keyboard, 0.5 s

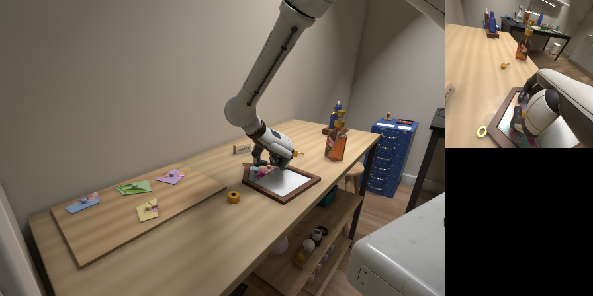R 169 370 758, -4 94 33, 99 0 12, 5, tips 24 47 154, 26 84 156, 9 63 96, -14 59 85, -30 57 77. Base. Camera 387, 0 36 93, 100 1 0

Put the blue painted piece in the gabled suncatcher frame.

> a55 r44 s23 q7 z5 thumb 0 0 1 index 0 2 0 middle 0 -1 7 ring 0 -2 6 little 0 -1 5
